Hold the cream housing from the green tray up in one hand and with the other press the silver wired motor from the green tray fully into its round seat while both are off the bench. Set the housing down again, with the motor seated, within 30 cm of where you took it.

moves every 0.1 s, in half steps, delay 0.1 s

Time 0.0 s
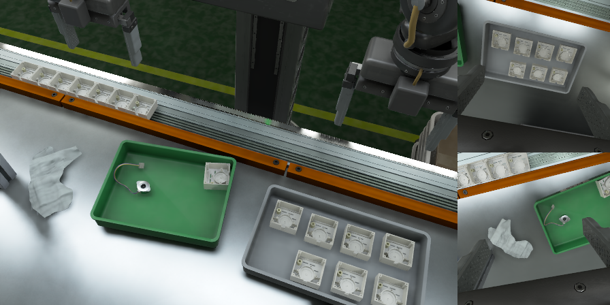C555 R449622384500600500594500465110e420549441 L553613336500600500594500465110e590545388

hold
R500504500 L500504500
R500518500e500518500 L500518500e500518500
R500536500e500536500 L500536500e500536500
R500552500e498550499 L500552500e504550498
R500556500e495552497 L500556500e505552496
R500552500e497550498 L500552500e504550498
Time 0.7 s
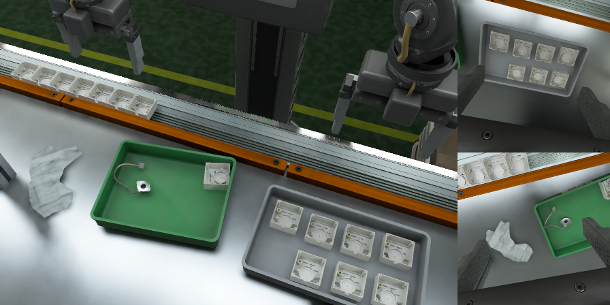C555 R449628384500600500594500465110e420554440 L553619336500600500594500465110e590551387

R500546500e500548500 L500546500e500546500
R499542502e502544501 L499542502e499544502
R499536502e505540503 L499536502e495540504
R500522500e507526505 L500520500e494528505
Re505512503 L500506500
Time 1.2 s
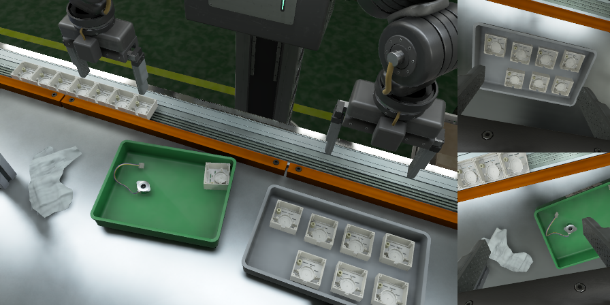C555 R449639384500600500594500465110e420566440 L553631336500600500594500465110e591563387

hold
hold
hold
hold
R509506494500488500493e508494499 L494502505498512503493e510494507
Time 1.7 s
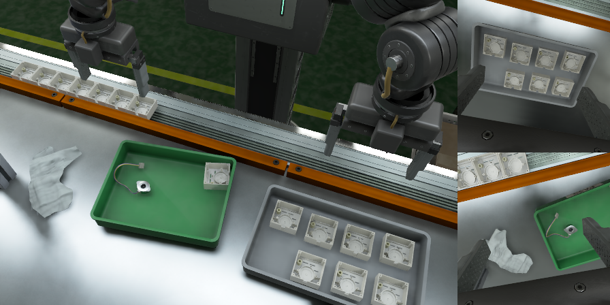C555 R449640384500600500594500465110e421567441 L553631336500600500594500465110e590564388

R521514488500476497500e521492495 L485502511497526505500e519492511
R540524477500456497500e530498482 L474502523493548510500e534492514
R555532467499440494493 L463504528491564513493
R563540459497430493493 L457504531487574515500
R565542456496426492493 L455506532485576514493
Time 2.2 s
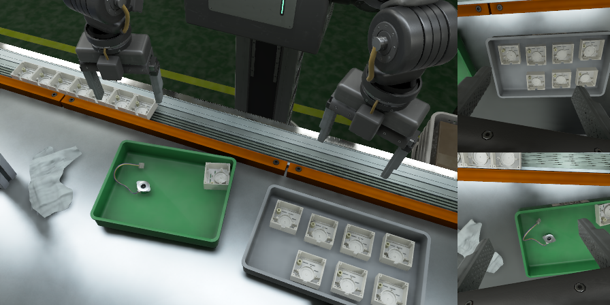C555 R457645379503600500600497497096e426567437 L548632340493600496576503435096e595563390

R564542457495426494493 L454506534484576513500e547518496
R563540459495426494493 L453504535479576512493e544524489
R565540460493426493493 L454504534478576511500e539520493
R566540458493426493493 L455506532476574510493e532512500
R563542459490426493493 L455506532474572509500e527508504
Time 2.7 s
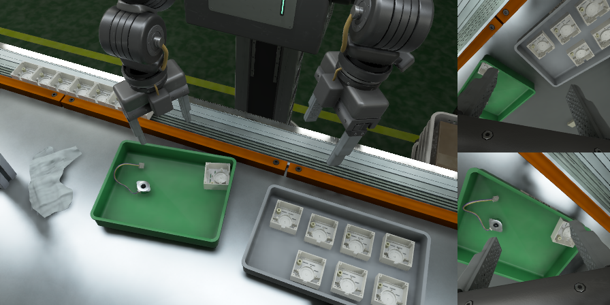C555 R473656369509600500582493557079e437573428 L537634349478597490521494402076e606566390

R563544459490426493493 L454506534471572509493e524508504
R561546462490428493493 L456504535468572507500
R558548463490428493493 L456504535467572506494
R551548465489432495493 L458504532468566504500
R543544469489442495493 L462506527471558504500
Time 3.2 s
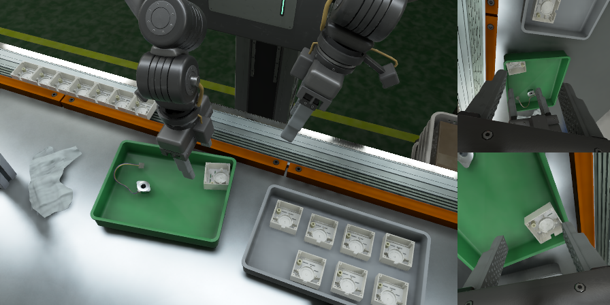C555 R488667359514599500533495594061e449581419 L526635357464592483463469413062e611568390

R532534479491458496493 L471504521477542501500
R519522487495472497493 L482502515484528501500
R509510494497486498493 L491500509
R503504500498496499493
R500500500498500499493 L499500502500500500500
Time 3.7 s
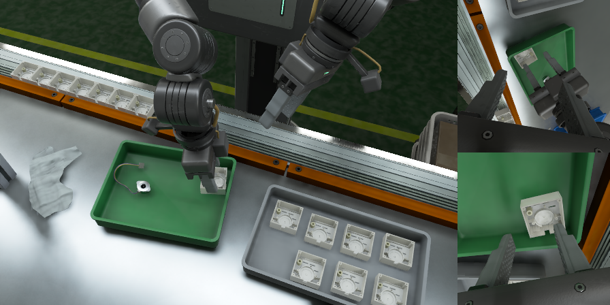C555 R494673355517599499506500600044e455587415 L521636361458588480442457431062e611569390

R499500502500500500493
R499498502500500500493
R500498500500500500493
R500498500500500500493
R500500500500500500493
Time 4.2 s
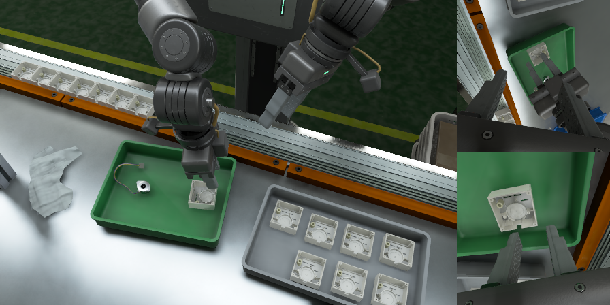C555 R494673355517598499506500600026e454586415 L520636361458588480442457431062e611569390

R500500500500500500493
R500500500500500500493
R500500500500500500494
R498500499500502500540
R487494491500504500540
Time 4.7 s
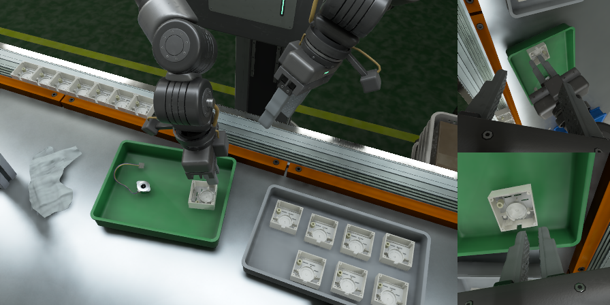C555 R494673355517598499506500600013e454587415 L520636361458588480442457431062e611569390

R477490481500508500540
R472498478500508500535
R477510481500508500500e489524488
R486512488
hold
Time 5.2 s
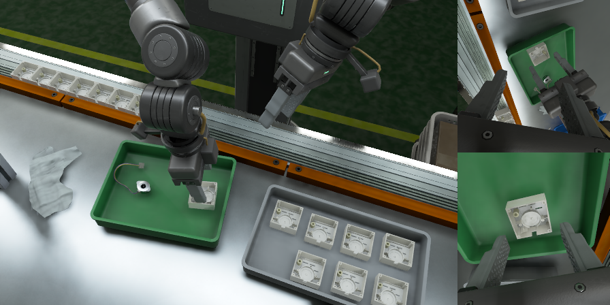C555 R489673351517598498511500599061e453589414 L520636361458588480442457431062e611569390

hold
hold
L500498500
hold
hold
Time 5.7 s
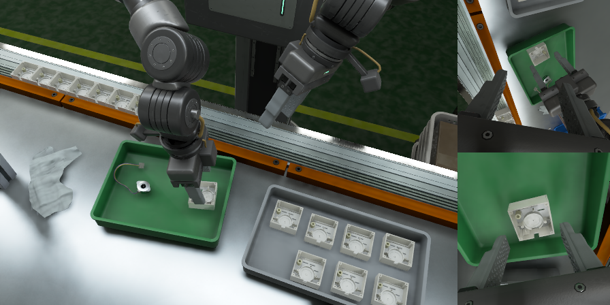C555 R489674351517598498512500599061e453590414 L520636361458588480442457431062e611569390

hold
hold
R502510501
R502524501
R502534501
R500534500
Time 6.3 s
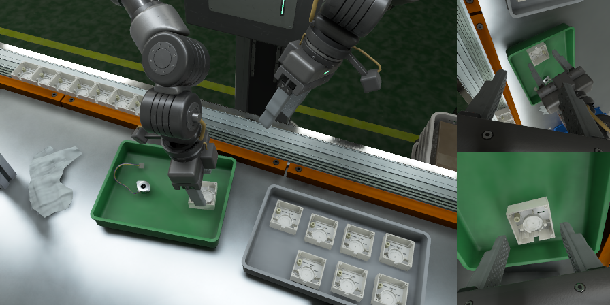C555 R489677351517598498512500599061e453591413 L520636361458588480442457431062e611569390

R500528500500498500500
R500522500
R500512500
hold
hold
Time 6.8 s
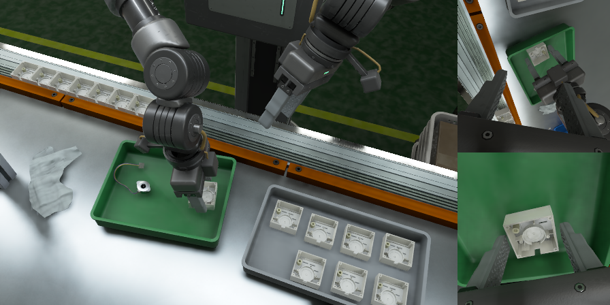C555 R489682351517598498511500599061e452595411 L520636360458588480442457431062e611569390

hold
R499500502500500500493
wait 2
R500500500500500500493
hold
R500500500500500500493
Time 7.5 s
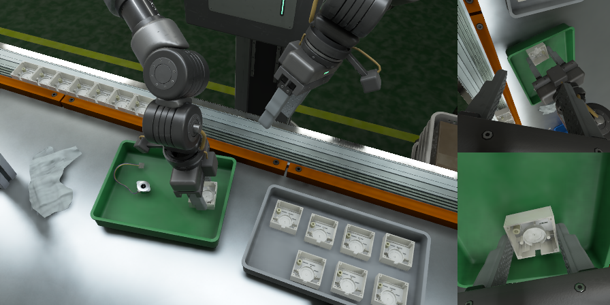C555 R489682351517598498511500599050e452595411 L520636360458588480442457431062e611569390

hold
R500500500500500500493
R500500500500500500504
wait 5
R500480500500502500500 L494500505494510501500e499496504
R500458500500506500500 L488502511487520501500
R499426502500510500500 L477502518477536501500
R497404508499514502500 L468504524470548501500
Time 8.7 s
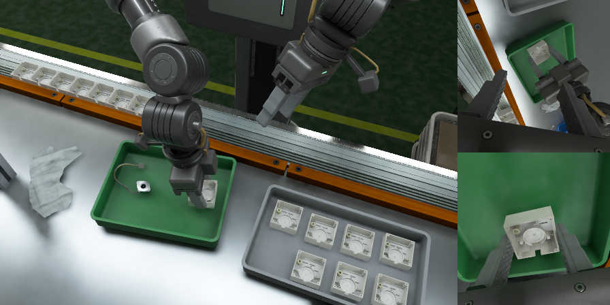C555 R489679350517598498512500599050e452593412 L519636361456588480438454437062e611568390

R490398518500522503500 L462504530463554501500
R484408530502530501500 L459504530458556500500e488496499
R475426539502538501500 L458504532457556499500
R472444544502540501500 L458504532455556498500
R471458545502540501500 L458504532453554497500
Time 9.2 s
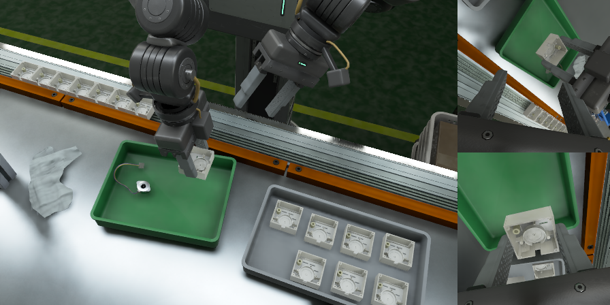C555 R486657355515599494533500595050e449580420 L511637368446581475420442485062e609568390

R472462546502540501500e455464537 L459504530452554498500
R472464546502540501500 L459506530451552497500
R473464549502540501500 L459504530449550496500
R474464548500540500500 L459504530447548495500e462492495
R472466546500540500500 L458504532447548495500e460492494
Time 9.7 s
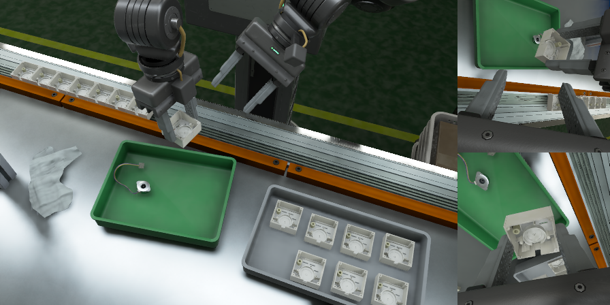C555 R480647367512599490562500578050e437572429 L501638375436571471425451544062e603568387

R478468546498540499500 L459506530446546494500e456494493
R485470543498538499500 L460506528446544494500e452496491
R501476537498536499500 L464506526449538493500e453498494
R513484531500532500500 L468502524456532496500e457498495
R519494521501526498500 L477502518468522497500e468500497
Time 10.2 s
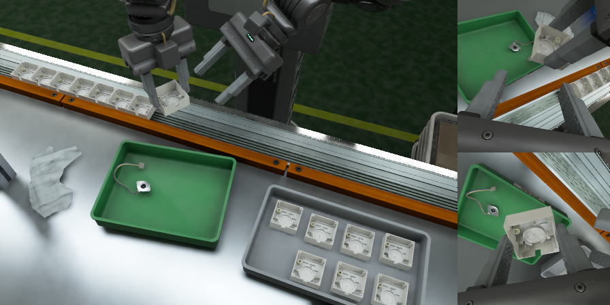C555 R475640377509599485585501553050e429567437 L491639382428560467448484584062e592566386

R521498512501516498500 L488500511480514498500e478500497
R514500505500508500500 L495502504490508498500e490500500
hold
L500500500
hold
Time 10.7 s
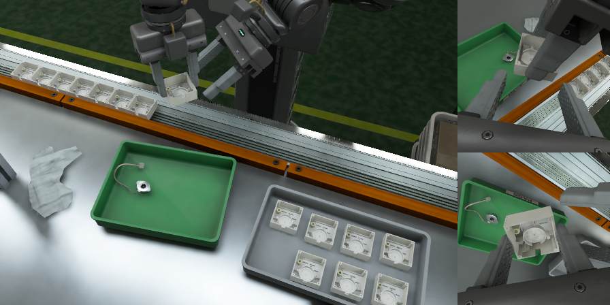C555 R479639380507599484591500542050e430566437 L487640385425556466459500591062e587566386

hold
R507500505
R516502509500500497500
R524502512
R528500512
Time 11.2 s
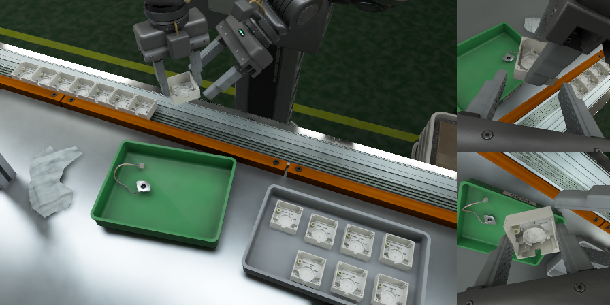C555 R481639381508598484591500542050e430566437 L488640385425556466459500591062e587566386

R525500513
R520502509
R511502505
R503500502
hold
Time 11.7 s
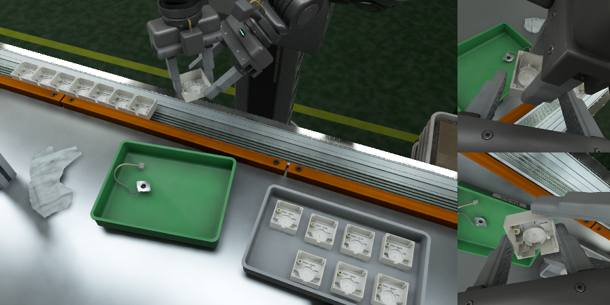C555 R485639384508598484591500542050e432566436 L488640385425556466459500591062e587566386

hold
hold
L500500500500500500480
hold
hold
hold
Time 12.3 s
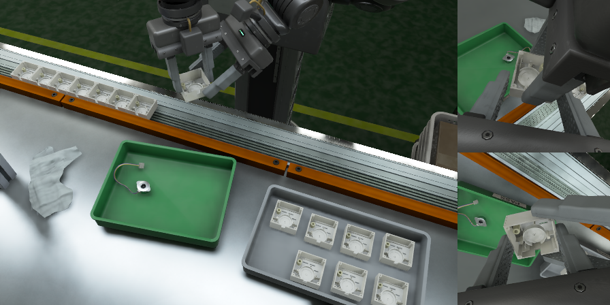C555 R485639384508598484591499542050e432566436 L487640385425556466459500591050e587566386

hold
hold
R502500501500502500511
hold
hold
hold
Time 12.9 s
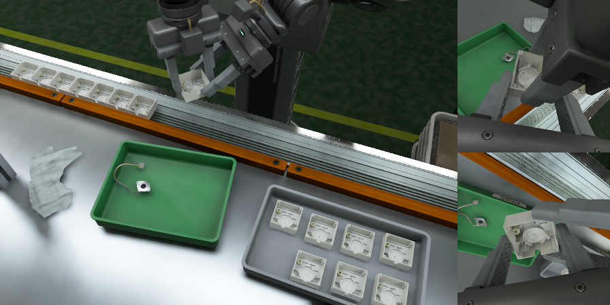C555 R485639384508598484591499541060e432566436 L488640385425556466459500591049e588566385

hold
hold
hold
hold
R500480500500498500500
R495460497499492502500
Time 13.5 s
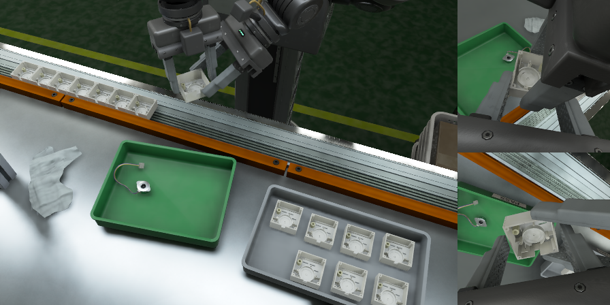C555 R485639384508598484591499541061e432566436 L487640385425556466459500591049e587566386

R476450476498468506500e520472524
R453458452500442510500e530476516
R435476432501424513500e535486502
R430498426500418514500
R435522432500416514500
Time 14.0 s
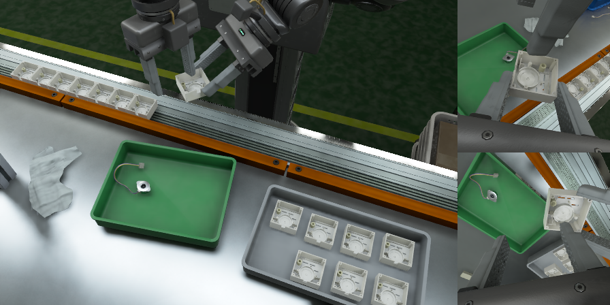C555 R476630374507599487568504573061e437561439 L488640385425556466459500591049e587566386

R447538443501414513500
R462560461501414513500
R474578474501414513500
R484596484502414511500
R489602488503414510500e493546458
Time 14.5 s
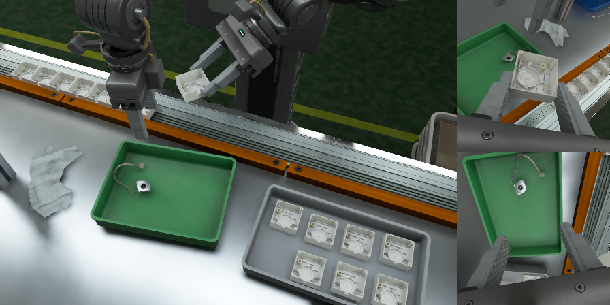C555 R465643363504600493501507600061e442566433 L487640385425556466459500591049e587566386

R489604488504414508500e489556453
R486602485504414508500e490562451
R477592477504418505500e493566454
R472580473504426505500e497568456
R474556474503444502500e498556464
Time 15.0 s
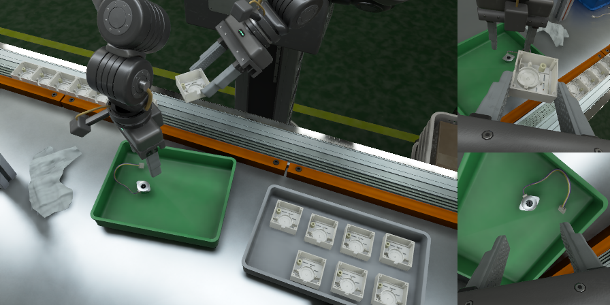C555 R461668359501600499436502577061e441579422 L487640385425556466459500591049e587566386

R481536482502464501500e499538477
R491516491500482500500e501518488
Re499508494 L500500503
R500498500
R500498500499500502500
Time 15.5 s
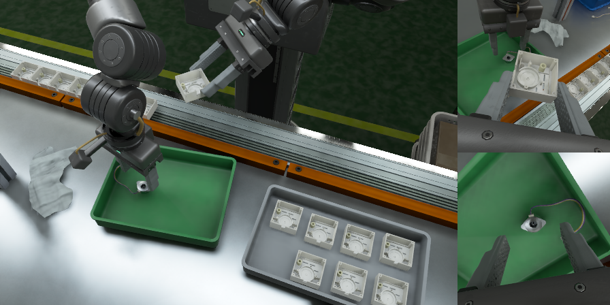C555 R458674356501600500420500560061e440588417 L487640385425556466459500591049e587566386

hold
R500508500500500500482
R500520500500500500500
R500532500
R500536500e490530486
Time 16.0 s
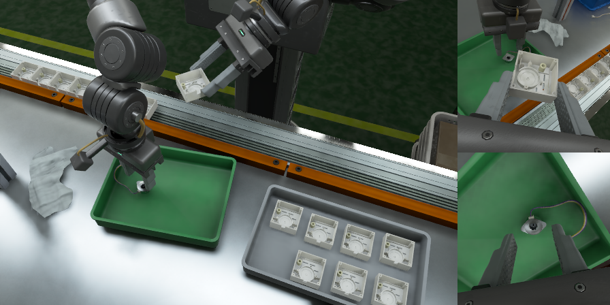C555 R458677356500600500420500560043e440589416 L488640385425556466459500591049e587566386

R502534501e490530486
R500526500e494522491
R500516500e499512494
hold
hold
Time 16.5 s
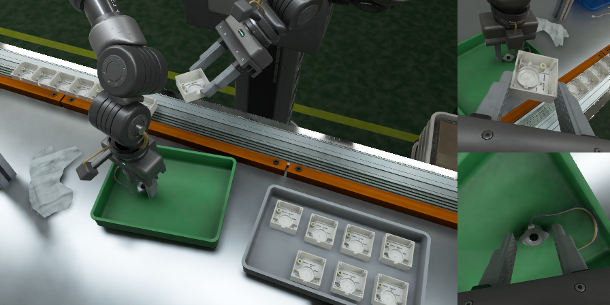C555 R458683355500600500420500560043e438594414 L487640385425556466459500591049e587566386

hold
R500500500500500500485
hold
hold
hold
hold
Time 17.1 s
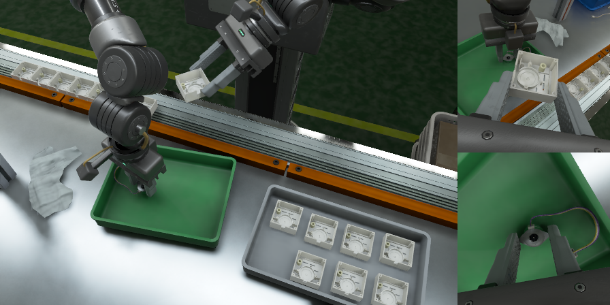C555 R458683355500600500420500560034e438595414 L487640385425556466459500591049e587566386

hold
R500480500500498500500
R500454500500494500500
R500420500499488502500
R500398503500484500500
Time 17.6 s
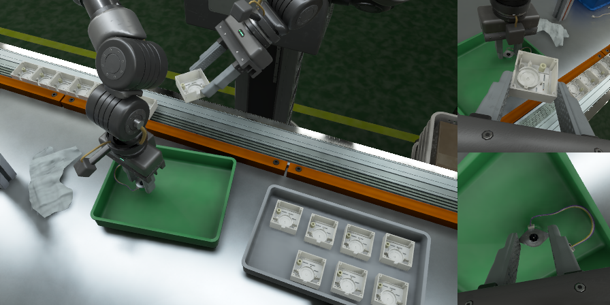C555 R458678355500600500418500558034e439592415 L487640385425556466459500591049e587566386

R500382503500482500500
R502382501500482500500
R505386503502478501500
R513392506502472501500
R522414511500466500500
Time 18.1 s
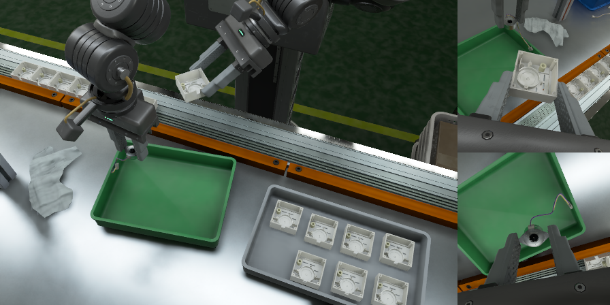C555 R459650356500600500410500543034e448578421 L487640385425556466459500591049e587566386

R528438515500462500500
R532460517500458500500
R533472519500458500500
R535480520501460498500
R537482521501460498500
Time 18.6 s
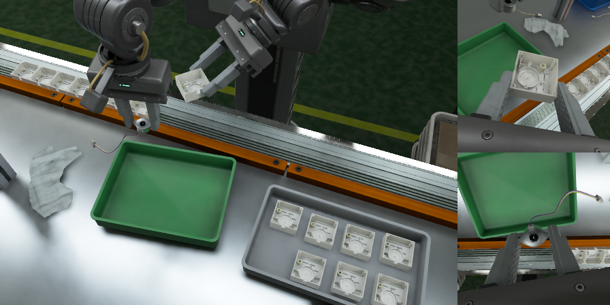C555 R466637360500600500401500511034e456569428 L487640385425556466459500591049e587566386

R538484522500458500500
R540484523498458499500
R540486526498458499500
R541486532501460498500
R542490542501464498500
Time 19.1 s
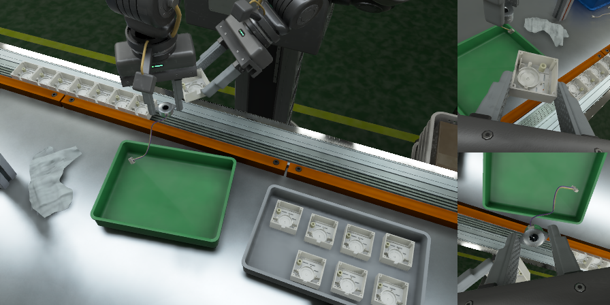C555 R476633365500600499403500476034e459564433 L487640385425556466459500591049e587566386

R540492550500468500500
R536498560498478499500
R527502563
R518504554
R511504540
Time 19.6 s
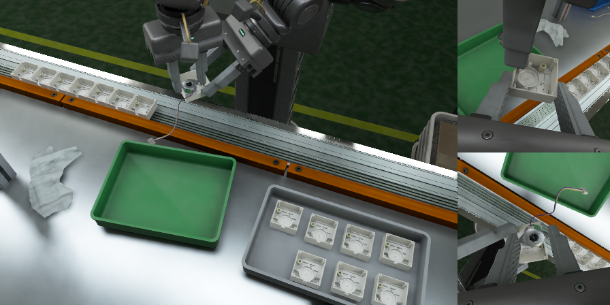C555 R485633378501600499409500458034e455557441 L488640385425556466459500591049e587566386

R508502520
R504502508
hold
hold
hold
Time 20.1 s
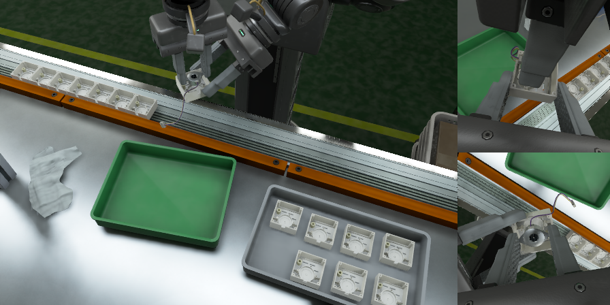C555 R486633382501600499409500458034e452556443 L488640385425556466459500591049e587566386

hold
hold
hold
hold
hold
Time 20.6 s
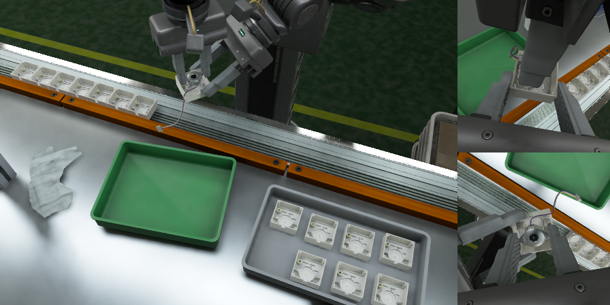C555 R486633382501600499409501458034e452556443 L487640385425556466459500591049e587566386

hold
hold
hold
R500508500500498500500
R500516500501498498500
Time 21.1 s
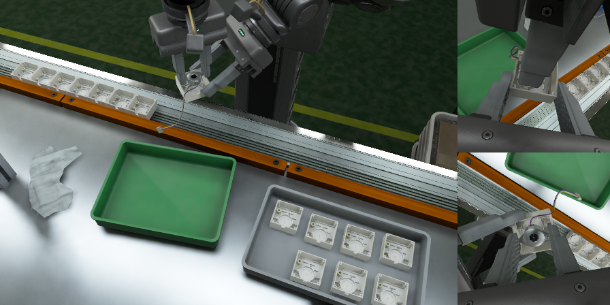C555 R486633382501600499409500458034e452556443 L487640385425556466459500591049e587566386

R500520500501498498500
R500516500
R500510500
hold
hold
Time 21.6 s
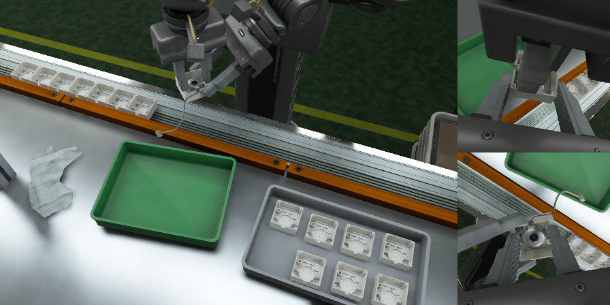C555 R486637382502600500410501457034e451558441 L487640385425556466459500591049e587566386

hold
hold
hold
hold
hold
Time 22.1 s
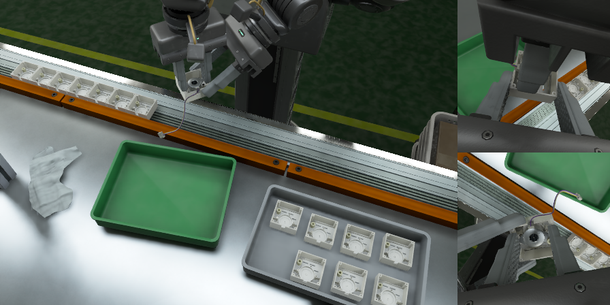C555 R486637382502600500410501457034e451558441 L487640385425556466459500591049e587566386

R500500500500500500510
R500500500500500500507
hold
hold
hold
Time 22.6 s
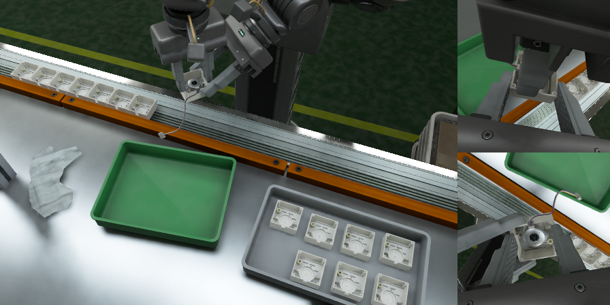C555 R486637382502600500410501457041e451558441 L487640385425556466459500591049e587566386

hold
R500494500
R500488500
R500488500
hold
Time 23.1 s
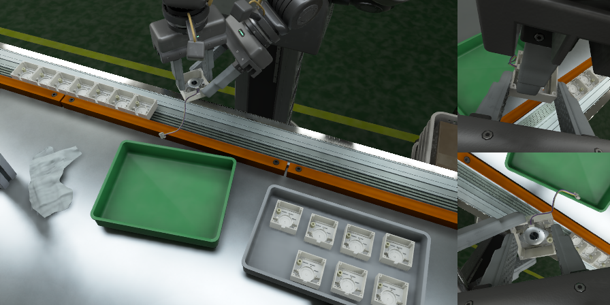C555 R486636382502600500410501457041e451557441 L487640385425556466459500591049e587566386

hold
hold
R500500500500500500460
hold
hold
hold
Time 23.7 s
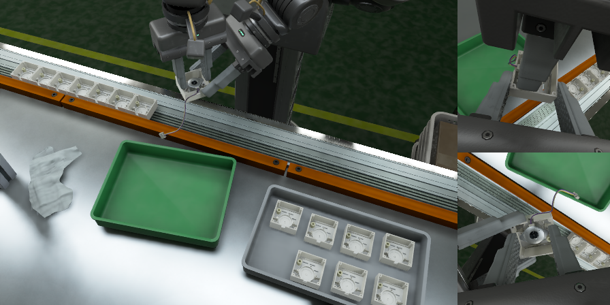C555 R486635382502600500410501457028e452557442 L487640385425556466459500591049e587566386

hold
hold
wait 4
R500502500
R499510502501500498500
R499516502
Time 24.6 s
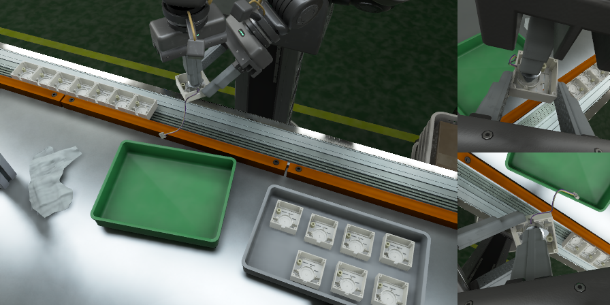C555 R486635382502600500410501457000e452557442 L487640385425556466459500591049e587566386

R500522500502500497500
R500526500502502497500
R499530502
R499534502501500498500
R500538503504500498500
